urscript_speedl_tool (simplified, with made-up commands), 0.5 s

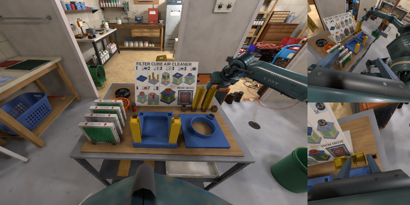R 335 337 516, 1 85 52, 100 1 -3, 47. L -357 82 161, 76 52 38, 46 -1 -89, 110. Base. Head -4 41. Camera 546, 0 66 75, 100 0 0

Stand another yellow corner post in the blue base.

right: speedl(in_tool([-0.015, 0.003, 0.077, -0.02, 0.02, -0.01]), a=5)
right: rq_move(147)
left: speedl(in_tool([0.000, 0.000, 0.000, 0.00, 0.00, 0.00]), a=5)
left: rq_move(0)
set_base([0.000, 0.000, 0.000])
set_head([0.00, 0.00])
